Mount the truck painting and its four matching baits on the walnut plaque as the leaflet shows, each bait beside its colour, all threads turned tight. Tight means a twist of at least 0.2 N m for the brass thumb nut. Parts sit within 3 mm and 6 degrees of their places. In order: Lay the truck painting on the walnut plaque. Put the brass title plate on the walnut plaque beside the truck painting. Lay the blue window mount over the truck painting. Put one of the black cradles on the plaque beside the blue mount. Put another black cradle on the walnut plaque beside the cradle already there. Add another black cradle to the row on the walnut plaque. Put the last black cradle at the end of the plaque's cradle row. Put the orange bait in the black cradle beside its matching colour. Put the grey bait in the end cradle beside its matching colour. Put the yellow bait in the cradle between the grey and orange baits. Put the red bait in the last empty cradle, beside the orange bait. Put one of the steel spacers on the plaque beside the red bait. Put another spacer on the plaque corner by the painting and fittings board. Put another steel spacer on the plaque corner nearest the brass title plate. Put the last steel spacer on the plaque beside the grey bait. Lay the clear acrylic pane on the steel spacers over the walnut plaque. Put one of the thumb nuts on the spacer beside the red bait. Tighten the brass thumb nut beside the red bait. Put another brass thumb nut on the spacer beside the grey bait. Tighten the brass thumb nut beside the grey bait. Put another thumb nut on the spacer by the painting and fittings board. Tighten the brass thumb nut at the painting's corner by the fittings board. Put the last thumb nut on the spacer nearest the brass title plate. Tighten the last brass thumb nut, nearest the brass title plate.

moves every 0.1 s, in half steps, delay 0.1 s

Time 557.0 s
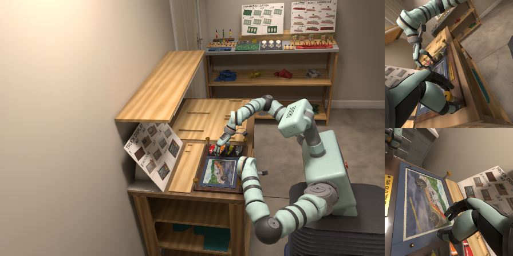C532 R511758590499600500412499453030t512520603i519563605m505562605e581724656 L530757533500600500515500401029t513481605i520441605m506438605e537727439

L476500520i500499500m500502500
L476498497m500499500
L473500501t496495499m500499500
L473500494t494494499
L482500462t493490499
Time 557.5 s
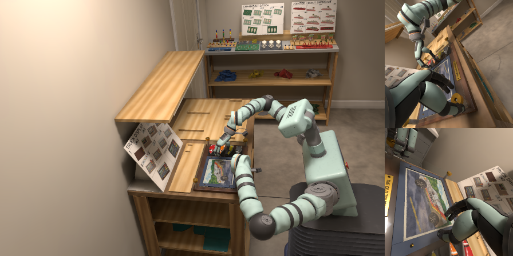C532 R511758590499600500412499453030t512519603i519563605m505562605e581724656 L523757535500600500515500401035t514487605i520440605m505440605e536728441

R501518502 L499498452t496491499
L521498483t500498500
L537500508t502501500
L545500504t502502500i500506499
L533498509t501502500i499506499
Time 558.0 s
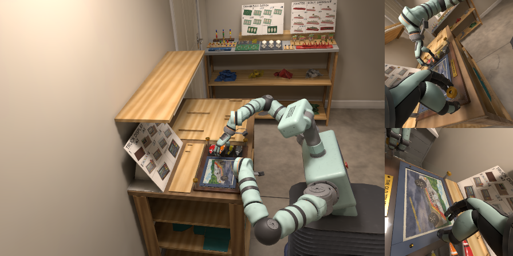C532 R511758590499600499412499453030t513519603i520563605m505562605e580724656 L529758530499600500516500401032t512481604i520438605m505434606e540727436

L505498541i500502500m500506499
R501516502 L482500549m500506499
L476500518i500499500m500502499
R501518502 L474498495i500499500m501500500
L470500502t496495499m500499500
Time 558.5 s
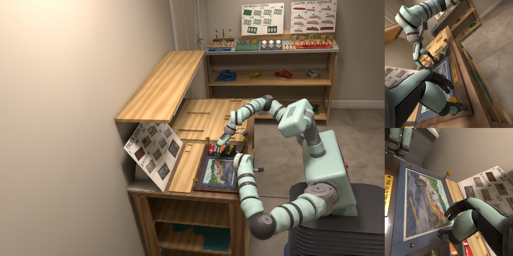C532 R511758590499600500412499453030t512520603i519563605m505562605e580724656 L526757535500600500515500401034t517486605i520440605m505440605e536728441

L474500495
L484500462t495490499
R501520502 L499498452t497492499
L521498483t500498500
R501518502 L537500508t501501500
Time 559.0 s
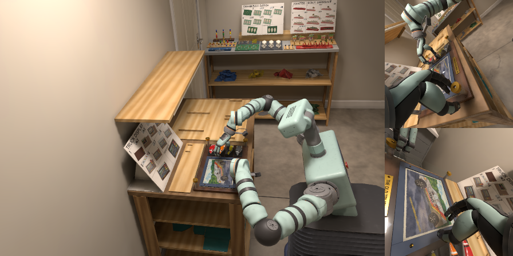C532 R511758590499600500412499453030t513519603i520563605m505562605e581724656 L524758529500600500516500401030t511480604i520434606m505440605e539729436

R503516503 L545498504i500506499
L533498509i500506500
L505498541i500502500m501506499
R501516502 L482498549m500506499
L476500518i500499500m500502500
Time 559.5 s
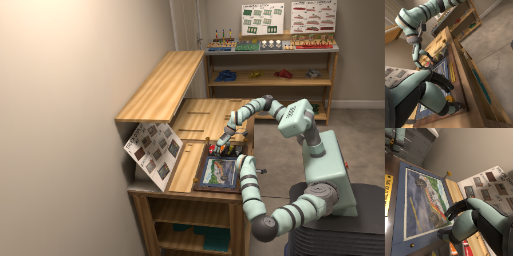C532 R511758590499600500412499453030t512520603i519563605m505562605e581724656 L529758536500600500515500401032t514484604i520440605m505440605e535728442

R501518502 L476500495t499498500m500500501
L470500502t496495500m500499500
R501520502 L473500494t494494500
L484500462t494490499
R501520502 L501498452t497492499
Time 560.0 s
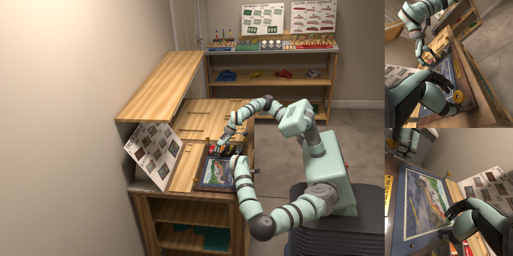C532 R511758590499600500412499453030t513520603i520563605m505562605e581724656 L523758532500600500515500401030t512482605i520440605m505440605e537729438

L521498483t500499500
L535498508t502501500
L545498504t502502500i500507499
L534498512
R501518502 L503498540m501507499
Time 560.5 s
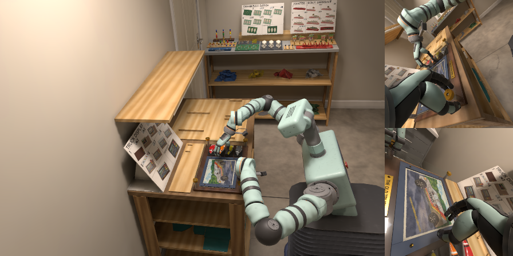C532 R511758590499600500412499453030t513520603i520563605m505562605e581724656 L531758531500600500516500401031t512481604i520440605m505436606e539728436

R501518502 L480500548i500499500
L476500518m500501500
L476498497
L472500503
L473500494t494494499
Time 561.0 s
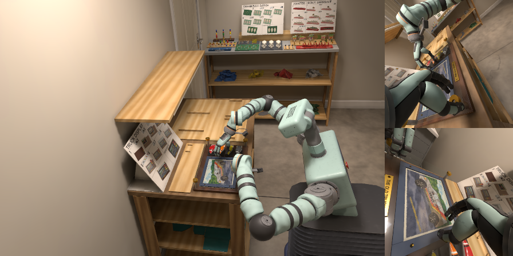C532 R511758590499600500412499453030t512520603i519563605m505562605e581724656 L525758536500600500516500401037t517489605i520439605m505440605e535729442

L482500462t493490499
L499498452t496491499
L522498481t500498500
L538498507t502501500
L546498505i501506500e507484498
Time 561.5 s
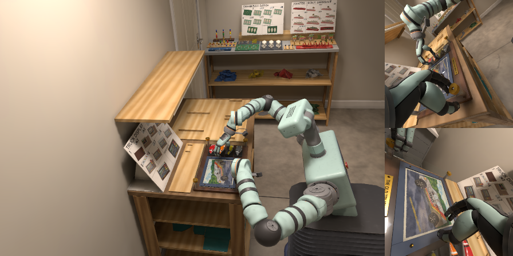C532 R511758590499600500412499453030t513519603i520563605m505562605e581724656 L526758530500600500516500401032t511480604i520435605m505438606e539729436

L534498512i501507500e498488506
L505500541i500503500
L480500548i500501500m500506499
L474500518i500499500m500502500
L476498495m500500499
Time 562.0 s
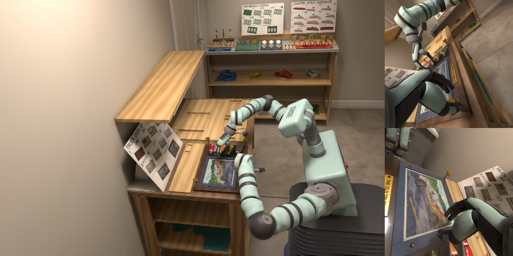C532 R511758590499600500412499453030t512520603i520563605m505562605e580724656 L527758536500600500515500401032t517485604i520441605m505440605e536728441

L472500503t495496500m500499500
L479500502t492496500
L502500486t491491500
L514500479t490489499
L512498489t495492499
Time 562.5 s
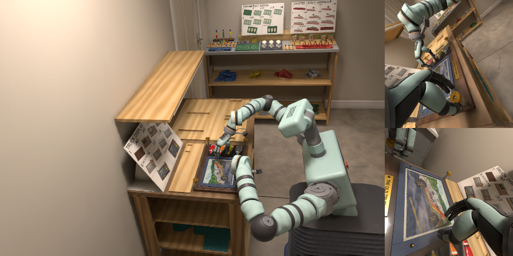C532 R511758590499600500412499453030t512519603i519563605m505562605e581724656 L526758533500600500516500401030t511482605i520440605m505439605e537728439

Lt500499500
Lt502502500
Lt503503500
hold
hold
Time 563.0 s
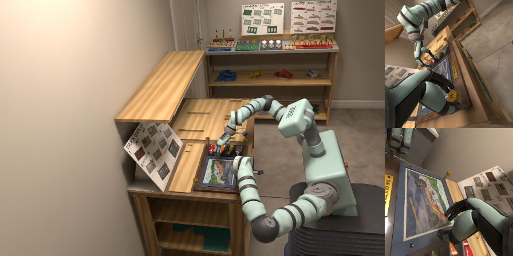C532 R511758590499600500412499453030t512519603i519563605m505562605e581724656 L526758533500600500515500401030t512482604i520440605m505439605e537728439

R501520502
R501518502
L492500492
L478500475500502500500
L482498474
L507498496
L531500509i499507499
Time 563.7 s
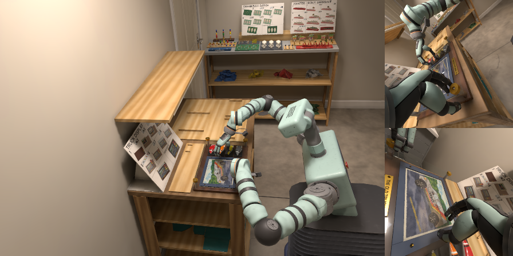C532 R511758590499600500412499453030t512520603i520563605m505562605e581724656 L524758529500600500514500401033t513482604i521433606m505439605e539728436

L543500502i499509499
L533498509i499507499
L508500540i499504499m501507499
L483500547i500499500m501506499
L476498520m500502499
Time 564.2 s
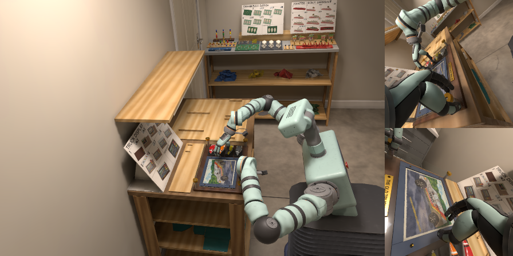C532 R511758590499600500412499453030t512520603i519563605m505562605e581724656 L529758535500600500514500401029t513482604i519442605m505439605e535728441

L476498497m501500500
L470500502t495495499m500499500
L473500494t495494499i500499500
L482498462t492490499
L499498452t495492499
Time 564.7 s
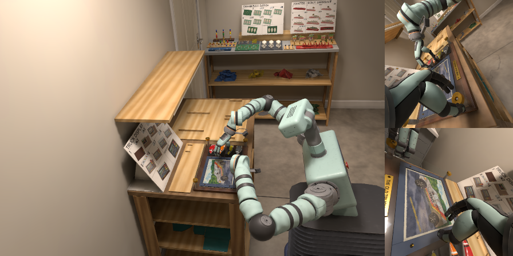C532 R511758590499600500412499453030t512520603i519563605m505562605e580724656 L523758533500600500515500401032t513484604i520440605m506440605e537729438

L522498481t500498500
L538500507t502501500
L545500504i501507500
L537498510i501507500
R501516502 L508498540
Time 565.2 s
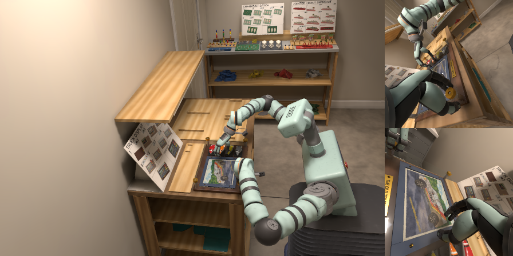C532 R511758590499600500412499453030t513519603i520563605m505562605e581724656 L529758530499600500515500401033t512481604i520439605m504433606e539728436

R501516502 L482500549i500501500m501506499
L476500520i500499500m500502500
R501518502 L476498497t498498500
L471500500m500499500
L481500503t494494500m500499500
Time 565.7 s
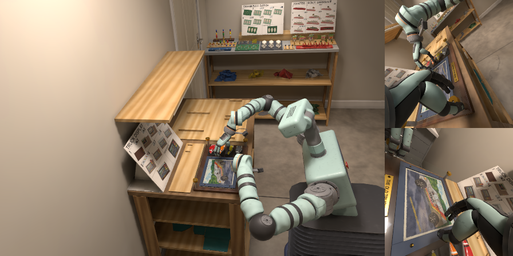C532 R511758590499600500412499453030t512520603i519563605m505562605e581724656 L526758535500600500515500401035t517487605i520440605m505440605e535729442

L503498488t492490499
L514498479500484500500t492488499
L512498487500448500500t497492499
L505498497500420500500t501499500
L501498502500410500500t503503500
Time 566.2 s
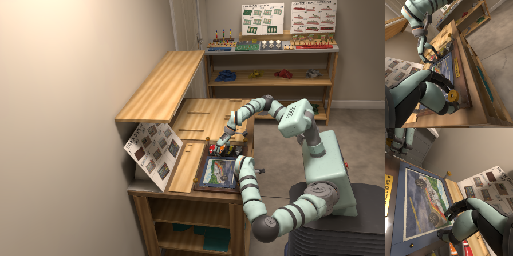C532 R511758590499600500412499453030t512519603i520563605m505562605e581724656 L526758532500600500540500409026t510478604i520440605m506439605e539724439

L499498504500426500500
L499498502500464500500
L500498500500490500500
hold
L499498502
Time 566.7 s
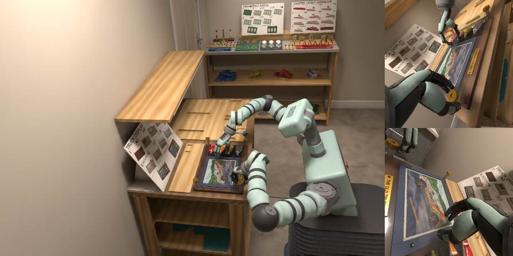C532 R511758590499600500412499453030t513519603i520563605m505562605e581724656 L526758532500600500575500434030t512482604i520440605m506439605e538718442

hold
R501516502
Lt500495500i500506500m500505500
hold
L499500502i500506500m500505500
Lt500499500i500506500m500505500
L499498502498506499500t500501500i500506500m500505500
